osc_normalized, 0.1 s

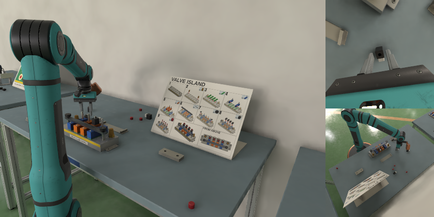R 542 277 38, 0 0 -100, -50 87 0, 35. Camera -385 -568 469, 88 37 -31, 40 -92 4

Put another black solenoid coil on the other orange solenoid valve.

[0.001, 0.000, -0.011, 0.000, 0.000, 0.000, 0.36]
